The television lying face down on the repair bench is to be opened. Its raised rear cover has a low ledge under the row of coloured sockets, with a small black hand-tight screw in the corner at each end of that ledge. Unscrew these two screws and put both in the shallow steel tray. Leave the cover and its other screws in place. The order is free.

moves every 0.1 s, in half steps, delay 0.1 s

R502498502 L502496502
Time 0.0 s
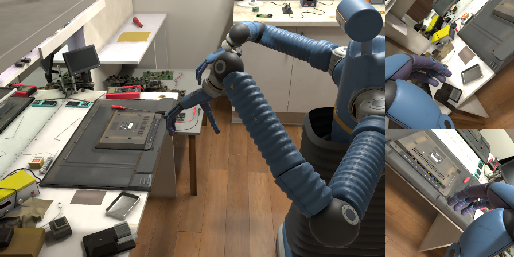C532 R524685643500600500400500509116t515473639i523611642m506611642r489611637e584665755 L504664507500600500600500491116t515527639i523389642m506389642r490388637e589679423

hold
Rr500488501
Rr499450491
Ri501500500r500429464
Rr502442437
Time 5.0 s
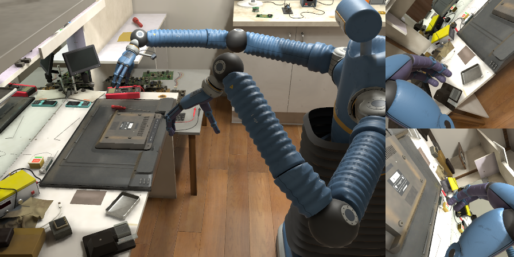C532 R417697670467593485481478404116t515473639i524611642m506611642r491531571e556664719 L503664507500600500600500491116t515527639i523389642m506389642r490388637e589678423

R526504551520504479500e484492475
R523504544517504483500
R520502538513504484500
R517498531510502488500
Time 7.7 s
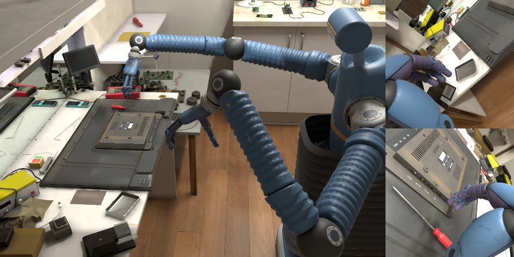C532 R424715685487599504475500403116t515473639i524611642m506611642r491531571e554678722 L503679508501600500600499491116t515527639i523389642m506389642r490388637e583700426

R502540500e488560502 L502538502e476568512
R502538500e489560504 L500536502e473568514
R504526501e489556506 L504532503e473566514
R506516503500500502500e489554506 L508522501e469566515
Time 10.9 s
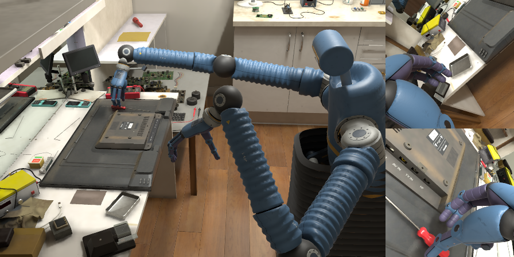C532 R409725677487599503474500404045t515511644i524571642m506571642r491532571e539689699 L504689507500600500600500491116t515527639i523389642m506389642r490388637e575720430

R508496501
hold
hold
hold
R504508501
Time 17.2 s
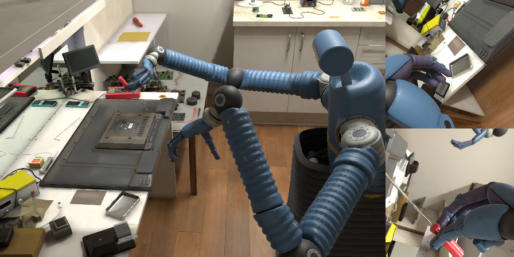C532 R431683630424529441555479419016t515527644i524557642m506557642r490536558e554724726 L504689507500600500600500491116t515527639i523389642m506389642r490388637e575720430

R507492459488480535500
R507490461489480533500t500511500
R507490461489480533500
R507492461488480535500
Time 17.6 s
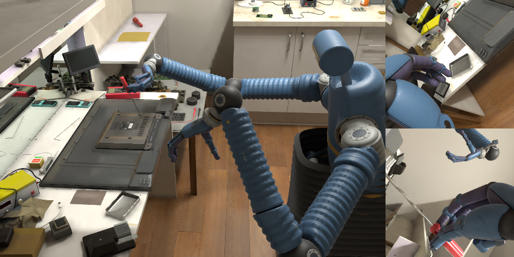C532 R432681620430506429570488429016t515527645i524557642m506557642r490536558e550733715 L504689507500600500600500491116t515527639i523389642m506389642r490388637e575720430

R504498464488480535500t501512500i499494498
R503506472491484527500
R503516480495492515500
R506524491t501513499m500493497
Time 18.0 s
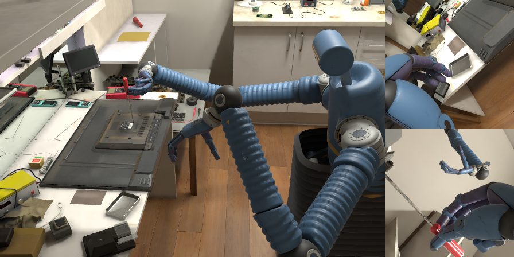C532 R433681613440487421579499439016t515527645i524557642m506557642r490536558e548739706 L504689507500600500600500491116t515527639i523389642m506389642r490388637e575720430

R505534497i499493498
R502532502
R502516502
Rt501511500i499494498m500494497
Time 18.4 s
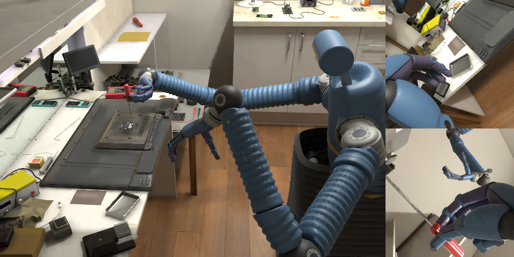C532 R433688612440486421580500439016t515527644i524557642m506557642r490536558e549743706 L504689507500600500600500491116t515527639i523389642m506389642r490388637e575720430

Rt500510500i499495498
Rt500509500m500495498
hold
Rt501509500i499496498
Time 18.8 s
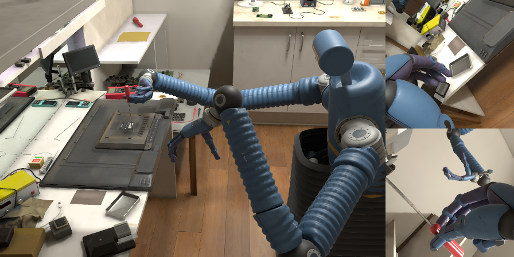C532 R433688612440486421580500439016t515526644i524557642m507557642r490536558e549743706 L504689507500600500600500491116t515527639i523389642m506389642r490388637e575720430

hold
hold
R502496502
R500496502t500511500i499495498
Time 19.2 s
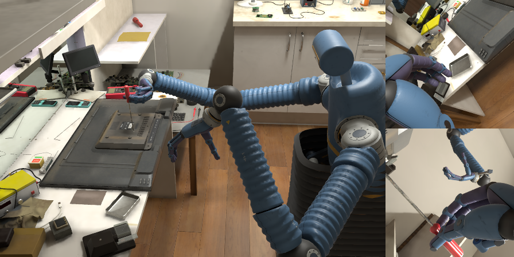C532 R433688612440486421580500439016t515526644i524558642m507557642r490536558e549743706 L504689507500600500600500491116t515527639i523389642m506389642r490388637e575720430

Rm499494497
hold
Rt501511500i499494498
hold
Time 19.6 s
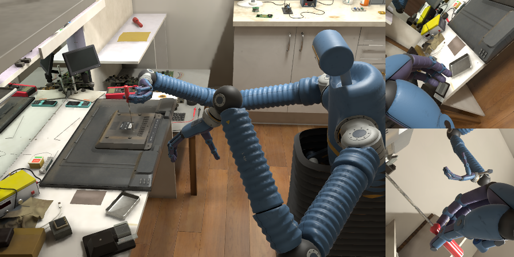C532 R433688612440486421580500439016t515527644i523558642m506557642r490536558e549742706 L504689507500600500600500491116t515527639i523389642m506389642r490388637e575720430

hold
R502498502500500502500t501512499
R502502502499500504500
R500506500499500504500
R500506500499500504500
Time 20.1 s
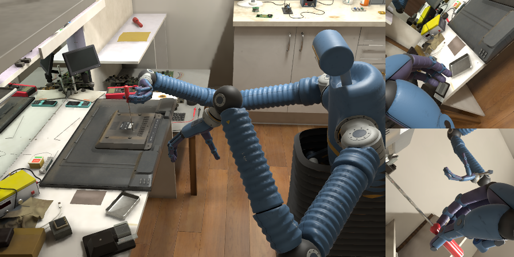C532 R433688612440485421580501439016t515527644i524558642m506558642r490536558e549743705 L504689507500600500600500491116t515527639i523389642m506389642r490388637e575720430

Rt500510500
R504498503t500509500
Ri499495498
Rm500495498
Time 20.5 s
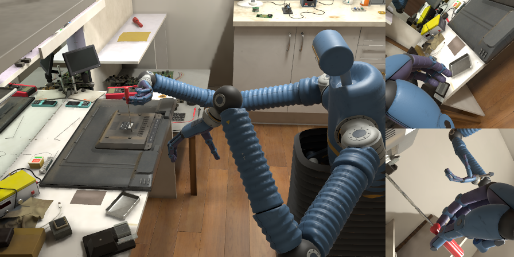C532 R433689612441484421580502440016t515527644i523558642m506557642r490536558e549744705 L504689507500600500600500491116t515527639i523389642m506389642r490388637e575720430

hold
hold
Lr500508501
Lr499540496
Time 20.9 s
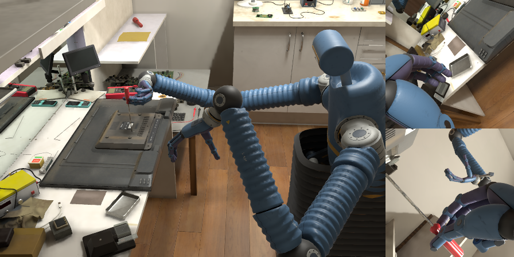C532 R433689612441484421580502439016t515527644i523558642m506558642r490536558e549744705 L504689507500600500600500491116t515527639i523389642m506389642r490389637e575720430

Li501500500r500573466
Lr502564445
Lr502531443
hold
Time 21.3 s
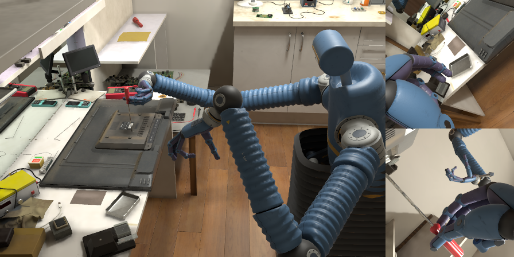C532 R433689612441484421580502439016t515527644i523558642m506558642r490536558e549744705 L504689507500600500600500491116t515527639i524389642m506389642r490467592e575720430

hold
Lr500500497
L502496502
L497496506502502500500
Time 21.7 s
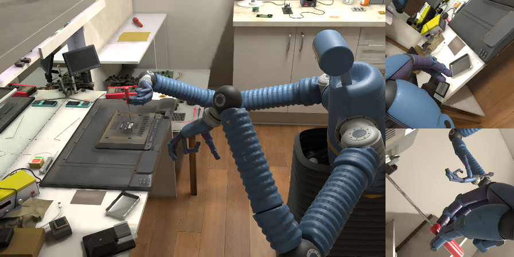C532 R433689612441484421580502439016t515527644i523558642m506558642r490536558e549744705 L504689507500600500600500491116t515527639i524389642m506389642r491469571e575720430

L490496512502504498500
L480494523502506498500e479500517
L468492533503508496500e470496523
R502496502 L459490540505508497500e463492530
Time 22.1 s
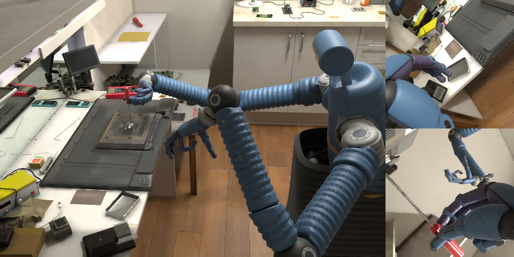C532 R433689612441484421580502439016t515527644i523558642m506558642r490536558e549744705 L499689511502600502599498487116t515527639i524389642m506389642r491469570e571719433

L451492553505512495500e456492535
L443490563505514495500e448486544
L437486573505516495500e441482553
L435482585507516495500e437474561
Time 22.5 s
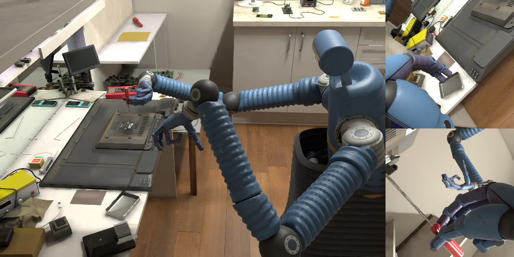C532 R433689612441484421580502439016t514527644i523558642m506558642r490536558e549744705 L487687524507600505597494477116t515527639i524389642m506389642r491469570e560715442

L432482594505516495500e436468566
L430478602503516496500e435458572
Rt500510500m500494497 L431476610500518498500e436450579
L432476616500518498500e440444581
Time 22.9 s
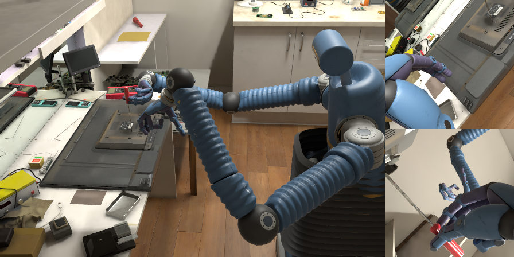C532 R433689612441484421580502439016t514527644i523558642m506558642r490536558e549744705 L473684544512599506593491465116t515527639i524389642m506389642r491469570e546705456

L434472619500516500500e443436588
L438468617498514502500e446430594
L442466618496512501500e454424596
L446464615493512503500e462420595
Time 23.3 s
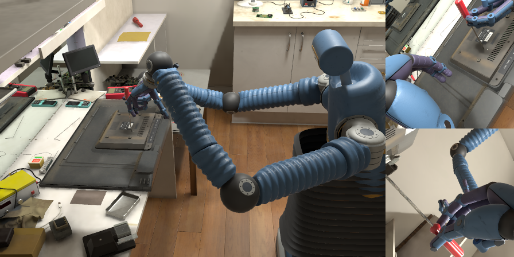C532 R433689612441484421580502439016t514527644i523558642m506557642r490536558e549744705 L459679568514599502589488456116t515527639i524389642m506389642r491469570e535690475

L451462610493510507500e470420592
L457458600490508509500e476418595
L461454591490504509500e485420591
L464452581492504509500e491424588
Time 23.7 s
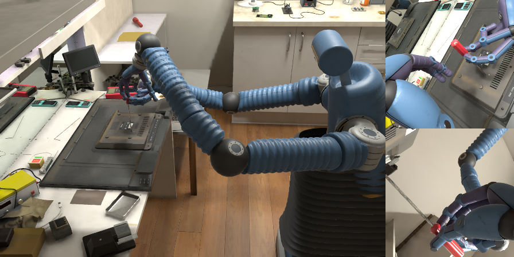C532 R433689612441484421580502439016t514527644i523558642m506557642r490536558e549744705 L448671589510599495587488451116t515527639i524389642m506389642r491469570e531671493

L468454570492502511500e497432581
L474454559492502513500e502436571
L478458549492500511500e505446566
L481456539492500511500e506450562
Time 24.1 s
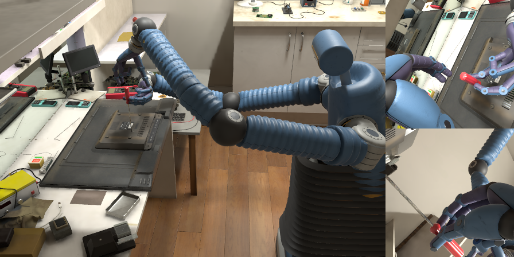C532 R433690612441484421580502439016t514527644i523558642m506557642r490536558e549744705 L442663601504599488586491451116t515527639i524389642m506389642r491469570e531656508

L487458532494500511500e505458554
L490466525494500509500e505472545
L491474517e504482537
L496482510499500504500e500492524
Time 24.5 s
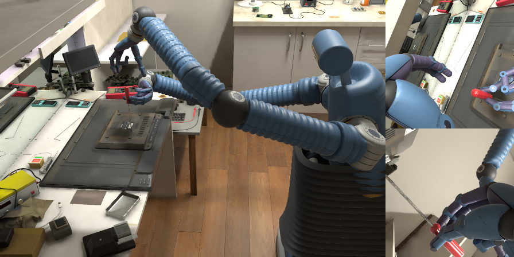C532 R433689612441484421580502439016t514527644i523558642m506557642r490536558e549744705 L438656607499599484587493451116t515527639i524389642m506389642r491469570e533648516

L500488502e500498512
L504492499500500502500e496504510
hold
L502498498
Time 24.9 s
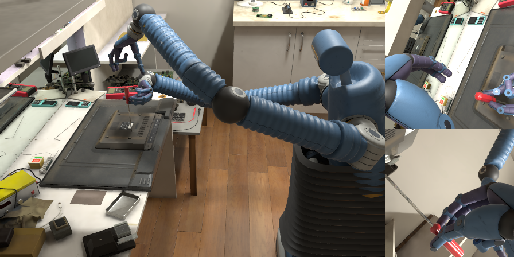C532 R433689612441484421580502439016t514527644i523558642m506557642r490536558e549744705 L438655607497599484587494451116t515527639i524389642m506389642r491469570e534647517

hold
Rt501511500i500495499
hold
L504494499
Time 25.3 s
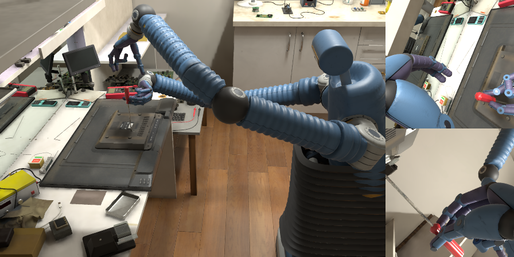C532 R433689612441484421580502439016t515527644i524558642m506558642r490536558e549744705 L438655607497599484587494451116t515527639i524389642m506389642r491469570e534647517

L507492497
hold
hold
Rt501509500 L502496498
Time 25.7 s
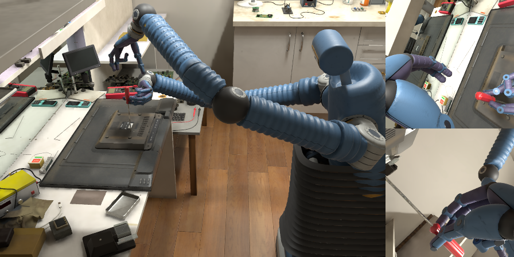C532 R433689612441484421580502439016t515527644i524558642m506558642r490536558e549744705 L438654607497599484587494451116t515527639i524389642m506389642r491469570e534647516

hold
hold
R502496498500500498500 L502526498
R504494499501500494500 L502556498
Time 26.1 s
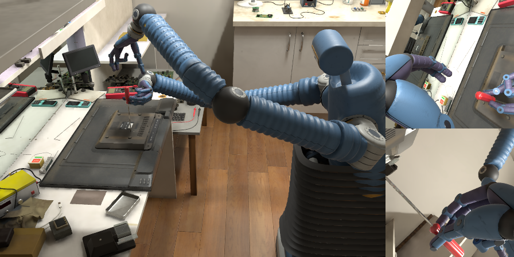C532 R433689612440484421580502440016t515527644i524558642m506557642r490536558e549743705 L438656607497599484587494451116t515527639i524389642m506389642r491469570e533648516

R502496498 L500574498
L500570498e489536482
L504568499e488536484
L504568499e488540484
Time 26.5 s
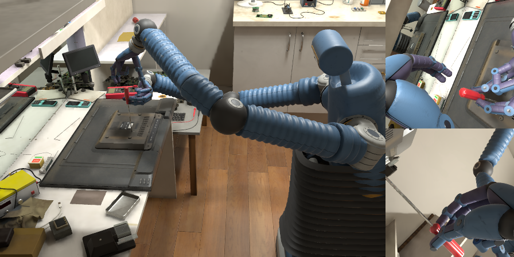C532 R433689612440486421580500440016t515527644i524558642m506557642r490536558e549743705 L438672607497599484587494451116t515527639i524389642m506389642r491469570e532654510

L502572498
L502570498
L502572498
L502566498e489536494
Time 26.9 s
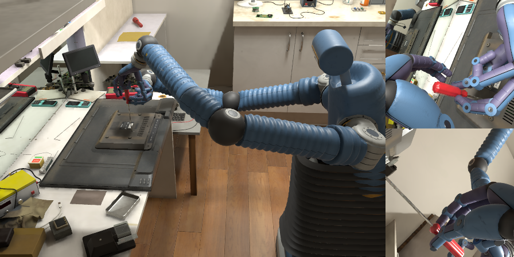C532 R433689612440486421580500440016t515527644i524558642m506557642r490536558e549743705 L438687607497599484587494451116t515527639i524389642m506389642r491469570e530663506

L502548498e493530495
L502524500e493520503
L502514500
L502512500
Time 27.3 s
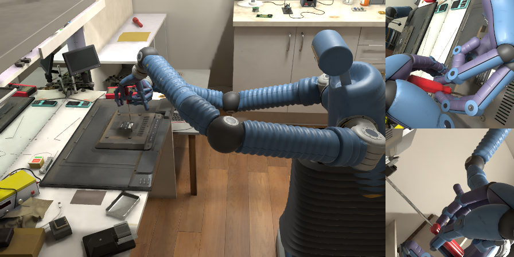C532 R433689612440486421580500439016t515527644i524558642m506557642r490536558e549743705 L438695607497599484587494451116t515527639i524389642m506389642r491469570e529666504

L502514498
L502512498
Rt500510500i499495498 L502506498
Rt500512500i499494498
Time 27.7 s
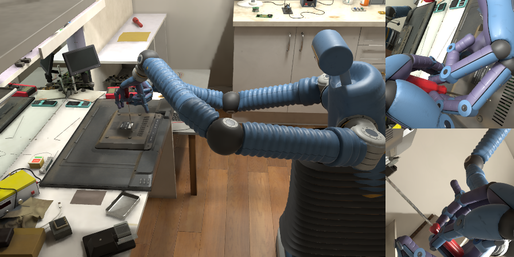C532 R433690612440486421580500440016t516527644i524558643m506558642r490536558e549743705 L438697607497599484587495451116t515527639i524389642m506389642r491469570e529667503

Rt500514499i499493497m500493497
Rt500515499m500492497
hold
Rt500507500i499496499m499496498 L502504498
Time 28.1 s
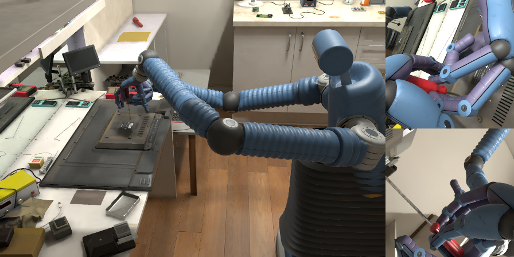C532 R433690612440486421580500440016t516527644i525558642m507558642r490536558e549743705 L438697607497599485587495451116t515527639i524389642m506389642r491469570e529667503

Rt500499500i499500500m499500500 L502506498
Ri500501500
Rt500499500m500501500
Ri500501500 L501506496
Rt500499500i500501500m501501499
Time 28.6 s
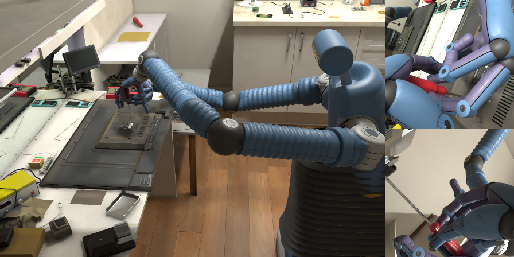C532 R433689612440486421580500439020t516525644i525560643m506560642r490536558e549743705 L438697607497599485587495451116t515527639i524389642m506389642r491469570e529667503

R506498503t499494500i500505499m501505499r500500501
R511498510t499490500i500506500m500507500r500498506
R515496517t499492500i499505500m500505500r501496508 L502506498
R517496519t500497500r501497508
R524496526r501498506
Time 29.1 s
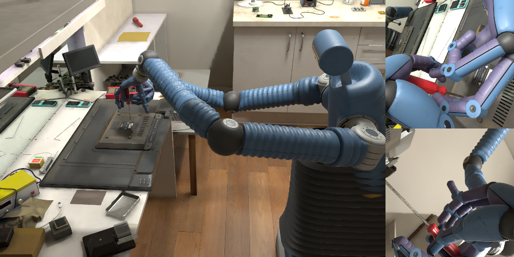C532 R435689615440486421580500439035t515516644i524566642m507566642r491532565e551745708 L438697607496599485587496451116t515527639i524389642m506389642r491469570e529667503

R534496542
R542494554r500500502
R545496556
R546496554
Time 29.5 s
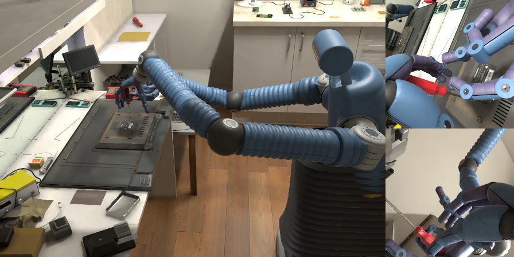C532 R442689624440486421579500439035t515517644i524566642m507566642r492531570e557748718 L438697608496599485587496451116t515527639i524389642m506389642r491469570e529667503

R546496554
R542478552
R536444542
R533414536 L501506494
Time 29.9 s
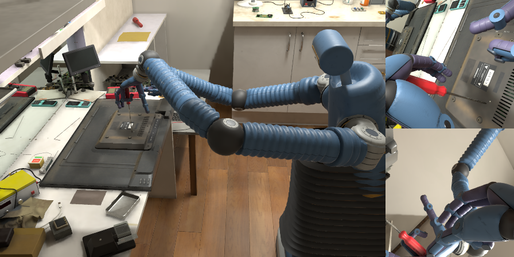C532 R450687635440486421579500439035t515517644i524566642m507566642r492532570e563748727 L438697608496599485587496451116t515527639i524389642m506389642r491469570e529667503

R531406535
R531408535
R531410535
R524428526
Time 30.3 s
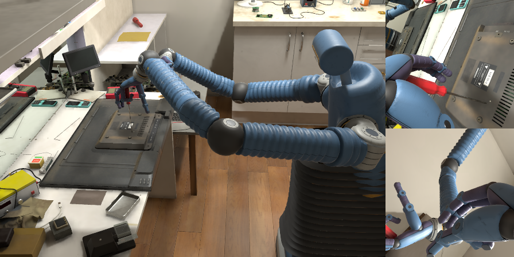C532 R457669643440486421580500439035t515517644i524566642m507566642r492532570e563739733 L438697607496599485587496451116t515527639i524389642m506389642r491469570e529667503

R512460512
R504488503
L501506496
hold
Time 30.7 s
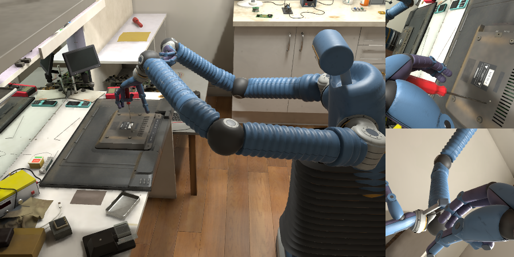C532 R459662646440486421580500439035t515517644i524566642m507566642r492532570e563736734 L438697607496599485587496451116t515527639i524389642m506389642r491469570e529667503

hold
hold
R501496494
R499498492
hold
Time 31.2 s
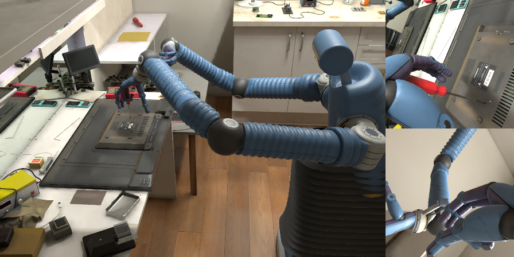C532 R459662646440486421580500440035t515517644i524566642m507566642r492532570e563736734 L438697608496599485587496451116t515527639i524389642m506389642r491469570e529667503

R501496496
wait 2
R502498500
R507500519 L503506494494500497500t500497501i500504500m500504500
R512500540 L503506492492500497500t500493502i500507500m500507500
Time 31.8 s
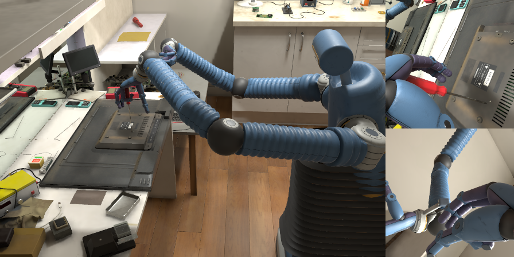C532 R459662646440486421580500440035t515517644i524566642m507566642r492532570e564736735 L438697607496599484587495451116t515527639i524389642m506389642r491469570e529667503

R513502555 Lt500491502i500510500m500510500
R513504553 L501506494497498495500t500489502i500510500m500510500
R512504553 Lt500491503i500510500m500510500
R512502551 L501506496498500498500t500490501i500510500m500499500
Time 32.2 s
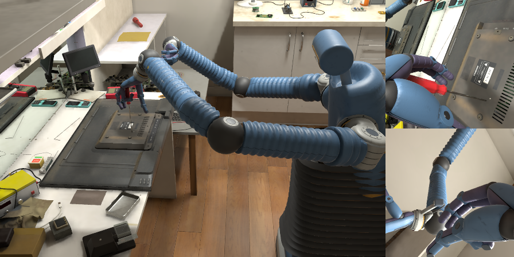C532 R461663657440486421580500439035t515517644i524566642m507566642r492532570e568737740 L438697607498598482587493452099t515516641i524402642m506402642r491469570e529667504

R512500553 Lt500489500i500510500
R513500553 Lt500489498i500510500
R513502553 Lt499494499i500510500
R513504553 Li500511500
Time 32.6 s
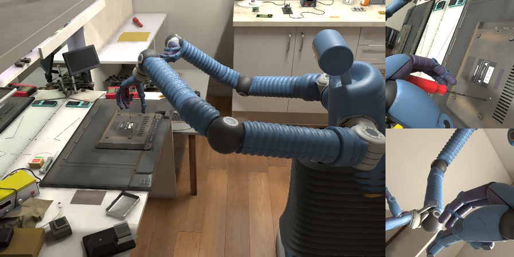C532 R463664669440486421580500439035t515517644i524566642m507566642r492532570e573737745 L438697607497598482587493451079t515502643i524416642m506399642r491469570e529667504

R512502553 Li500511500
R512502553 Lt501495499i500511500
R513502553 Lt500495501i500510500
R513502553 Lt500493501i500510500
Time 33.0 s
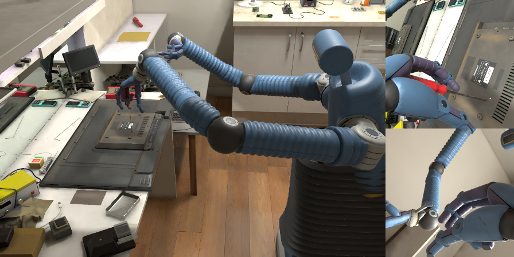C532 R465666680440486421580500439035t515517644i524566642m507566642r492532570e577737749 L438697607497598482587493451069t515499643i524430642m506399642r491469570e529667504

R513500553 Lt500491501i500510500
R512502553 Lt500489501i500511500
R512502551 Lt500489501i500505500
R512502551 Lt500489500i500505500
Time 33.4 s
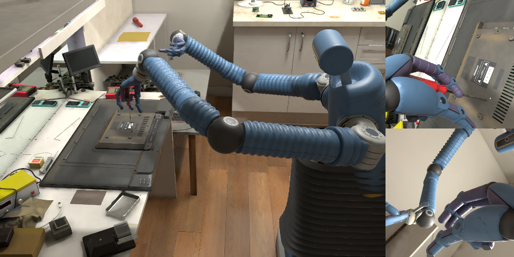C532 R468667692440486421580500440035t515517644i524566642m507566642r492532570e581737753 L438697607497598482587493451051t515487644i524444642m506399642r491469570e529667504

R513502553 Lt500489500
R513502553 Lt500489500
R513502553 Lt500499500i499502499m500502500
R512502553 Lt501491500i498507497m500508500r500499498
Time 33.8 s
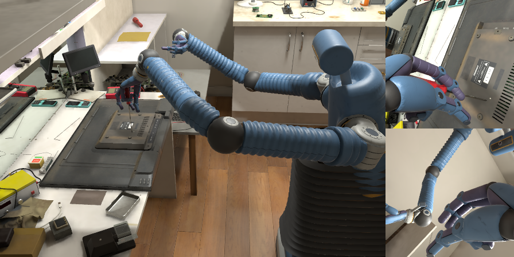C532 R470668703440486421580500440035t515517644i524566642m507566642r492532570e585736756 L438697607497598482587493451036t515474645i524446643m506399642r491469570e529667504

R512502553 Lt501479499i497512495m500514499r500500496
R513502553 Lt502465495i497515493m500519497r500500496
R513500553 Lt502469494i498511495m500517498r500499496
R512500549 Lt503480495i498508496m500509499r500499496
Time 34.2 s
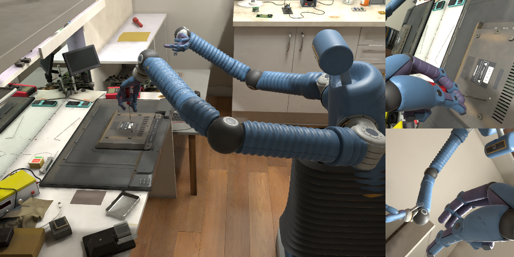C532 R472669715440486421580500440035t515517644i524566642m507566642r492532570e588734759 L438697607498598482587493451007t514457644i523452640m506418640r491468566e529667504

R507500530 Lt503495499i499503499m500503501r500499496
Lt503496499i498513499m500501501r500499497
Lt503498500i498511500m500500501r500499497
Lt503500500i498508500m500499501r500499497
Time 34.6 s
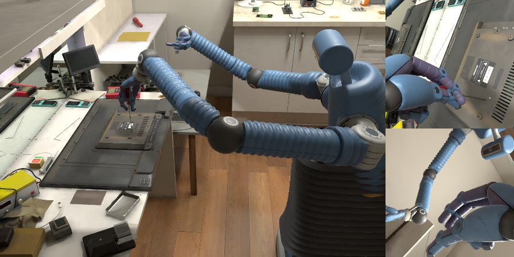C532 R473670721440486421580500440035t515517644i524566642m507566642r492532570e589734759 L439697607498598482587493451000t513451643i524458641m506424641r491467561e529667504

Lt502520501i500488501m501519502r500501507
R502496498 Lt502518501i500490499r500502507
Lt502514501i501489501r500501507
Lm499512498r500501505
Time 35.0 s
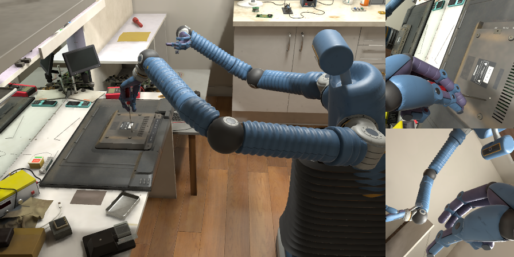C532 R473669721440486421580500439035t515517644i524566642m507566642r492532570e589734760 L438697607498598481587493451008t514468644i524450642m507440643r491468567e529667504

Li500497501m499511498
Li500499500m500509498
L502496498500500500500i500500499
hold
